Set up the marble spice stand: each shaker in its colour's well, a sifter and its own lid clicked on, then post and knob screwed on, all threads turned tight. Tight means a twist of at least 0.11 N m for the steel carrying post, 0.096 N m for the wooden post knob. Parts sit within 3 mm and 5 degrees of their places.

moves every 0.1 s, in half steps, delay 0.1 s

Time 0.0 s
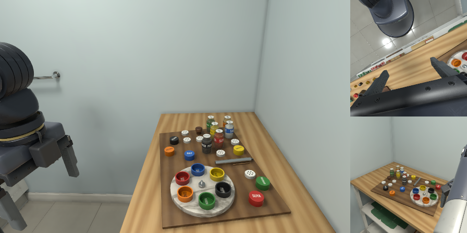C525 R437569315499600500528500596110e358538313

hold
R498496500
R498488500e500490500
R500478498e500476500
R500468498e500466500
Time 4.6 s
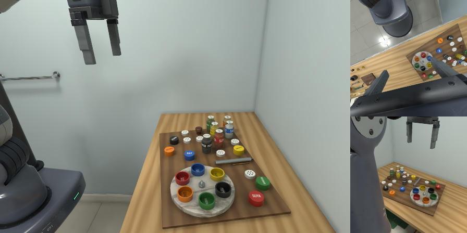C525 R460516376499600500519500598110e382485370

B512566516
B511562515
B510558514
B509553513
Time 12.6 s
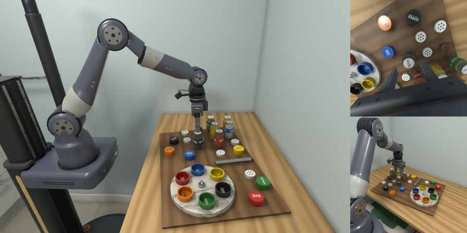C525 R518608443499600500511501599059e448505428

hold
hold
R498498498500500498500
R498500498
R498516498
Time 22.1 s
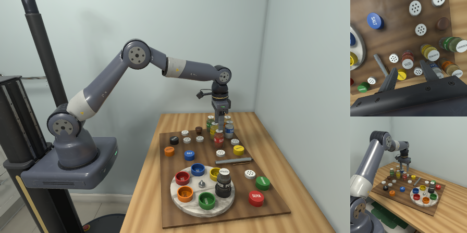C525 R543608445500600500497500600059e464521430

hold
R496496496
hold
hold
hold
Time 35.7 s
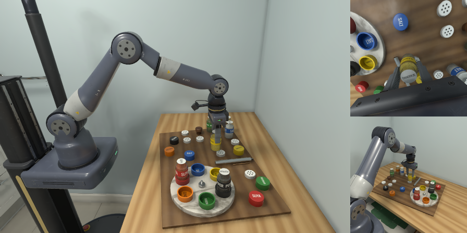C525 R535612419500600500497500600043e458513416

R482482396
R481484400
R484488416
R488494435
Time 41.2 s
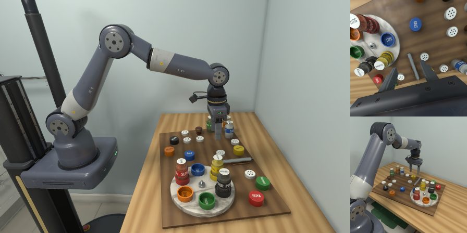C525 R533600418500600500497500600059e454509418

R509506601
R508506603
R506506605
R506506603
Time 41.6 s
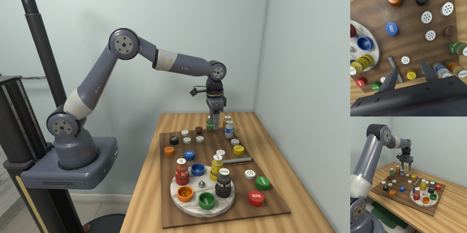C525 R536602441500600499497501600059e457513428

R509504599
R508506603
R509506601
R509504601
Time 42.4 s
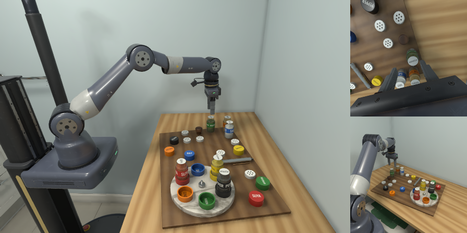C525 R540605481500600499497501600059e463528448

R499520506
hold
R498500498
hold
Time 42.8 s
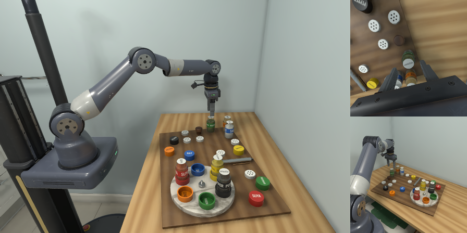C525 R540608482500600500497500600059e464530448

hold
hold
hold
R498498496
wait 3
R498516498
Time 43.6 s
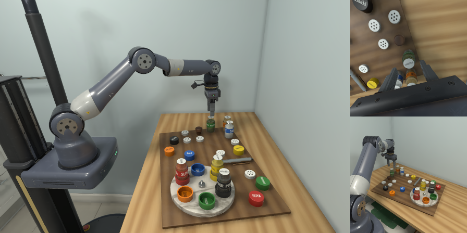C525 R540608481500600500497500600059e464529448

R498536498
R498554498
R498556498
R498546498
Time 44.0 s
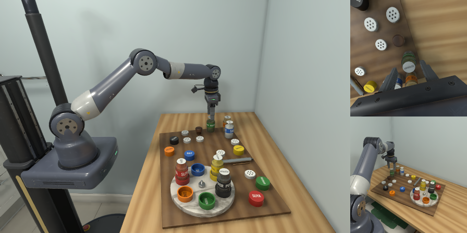C525 R540617481500600500497500600059e466533449

R498532500
R498514500
R496504498
hold
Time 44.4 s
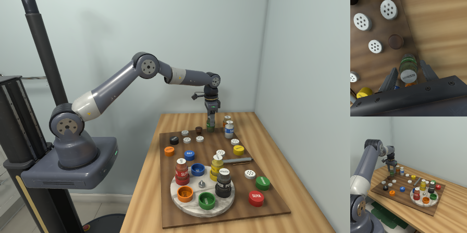C525 R540623481500600500497500600059e467535450

hold
R498496500500500500479
hold
R498498498
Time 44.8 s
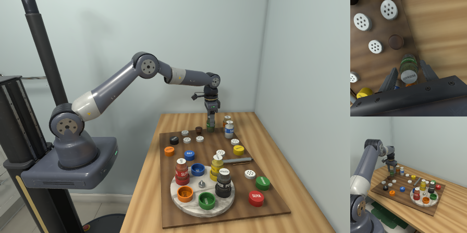C525 R540623481500600500497500600053e467535450

hold
hold
hold
R498496498
R497480492
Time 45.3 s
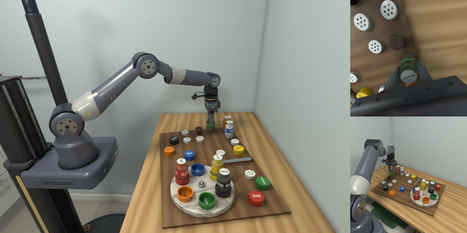C525 R540623481500600500497500600043e467535449

R496464482
R490458457
R484462432
R480464412
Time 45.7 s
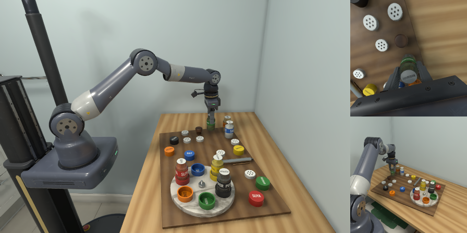C525 R539617475500600500497500600043e464527444

R479466402
R479466398
R478466395
R478466395
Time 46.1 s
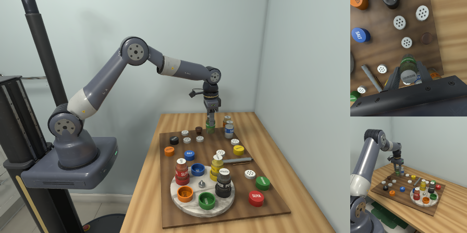C525 R535610454500600500497500600043e458515433

R478466395
R478466393
R478468395
R478468395
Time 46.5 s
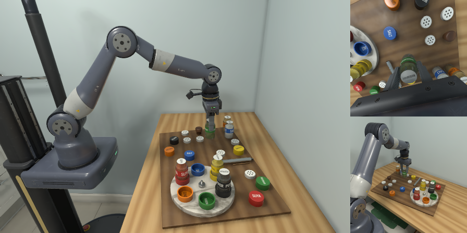C525 R530603431500600500497500600043e452508422

R477466397
R479466398
R478466395
R478466395
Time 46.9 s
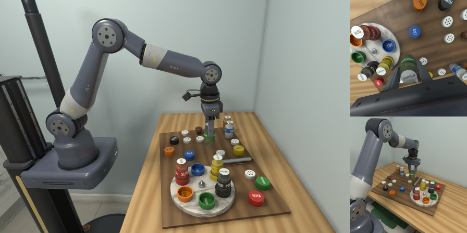C525 R526596409500600500497500600043e447503412

R478466395
R479470398
R478474395
R478486395
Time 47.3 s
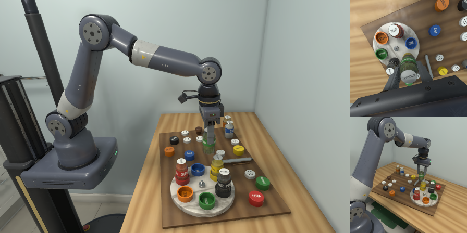C525 R521590386500600500497500600043e443502403

R479504400
R482534412
R485560428
R491578451
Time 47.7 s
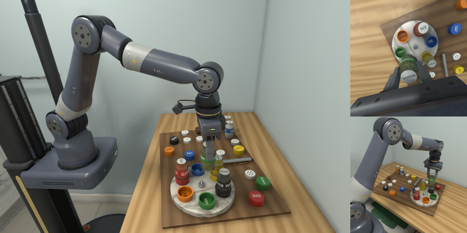C525 R517594366500600501497499600043e445505394

R494582473
R497566488
R496542496
R498518500
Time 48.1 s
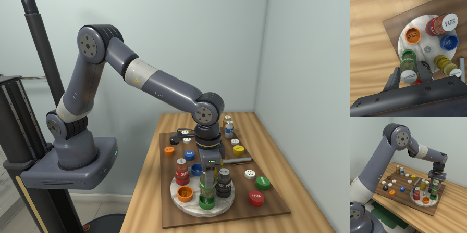C525 R516610360500600500497500600043e449510391

hold
hold
hold
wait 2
R498498504
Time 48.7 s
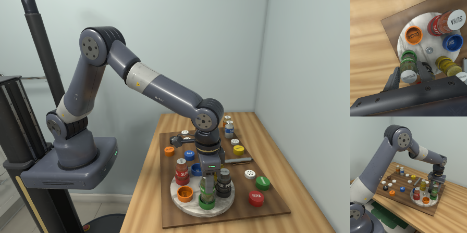C525 R516612360500600500497500600043e449510391

hold
hold
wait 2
R496500502
R496504502
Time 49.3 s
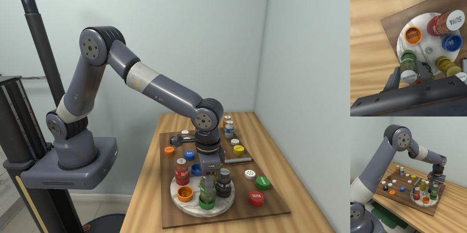C525 R516612361500600500497500600043e449510391

R498508500
R498510500
R498508500
R498508500
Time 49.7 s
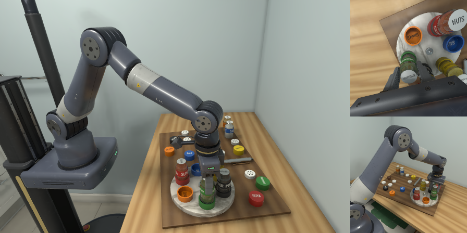C525 R516614361500600500497500600043e450511391

R500508500
R498510500
R498510500
R498510500
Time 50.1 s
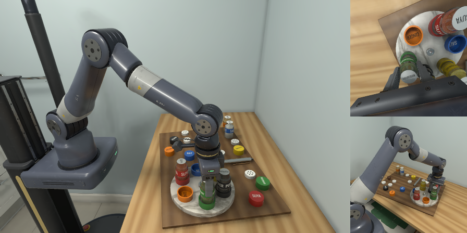C525 R516616361500600500497500600043e451512390

R498508500
R498508502
R498508502
R498508502
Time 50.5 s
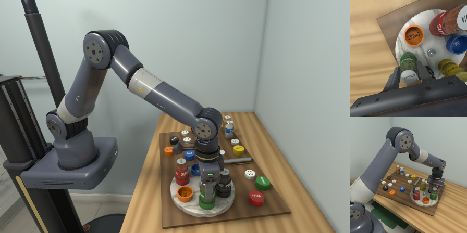C525 R516618361500600500497500600043e452512390

R498498500
hold
hold
hold
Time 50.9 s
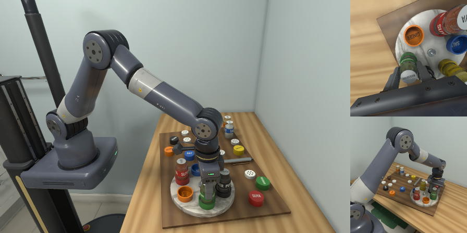C525 R516618361500600500497500600043e452512390

hold
hold
R498498502500500500516
hold
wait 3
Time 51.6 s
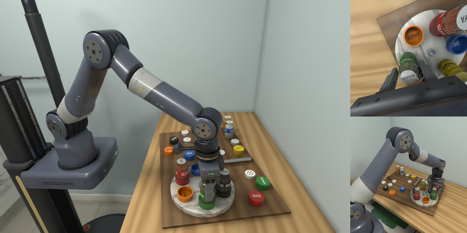C525 R516618361500600500497500600059e452512390

hold
R498488500
R498468500
R500444502
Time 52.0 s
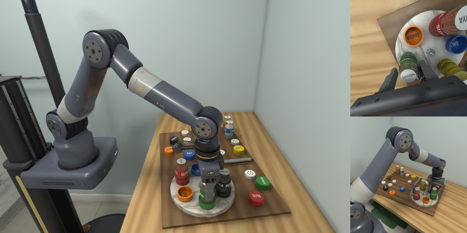C525 R516615361500600500497500600059e451511390

R499424506
R504422518500496500500
R513442537500490498500
R524468561500486498500
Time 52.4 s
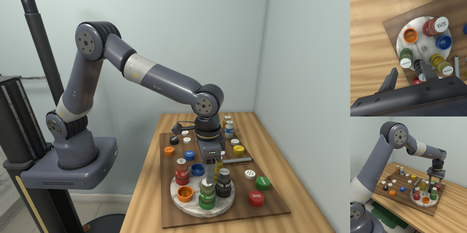C525 R518600365501600500494500600059e446506395

R534488584500482498500
R539500598502478498500
R541506602502478498500
R541506602502478496500
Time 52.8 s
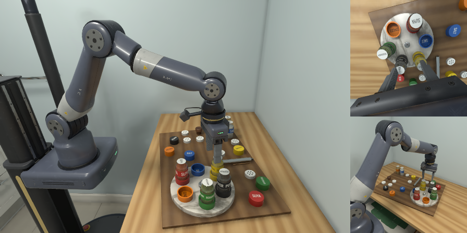C525 R526599385502600501479499598059e450506403

R541506602502478496500
R541504600502478496500
R541504602500478496500
R541504602500478496500
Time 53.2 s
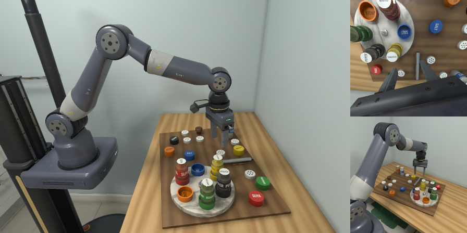C525 R536601407504600502463499593059e455510412

R539504600502478496500
R541504602502478496500
R541504600502478496500
R541504600502478498500
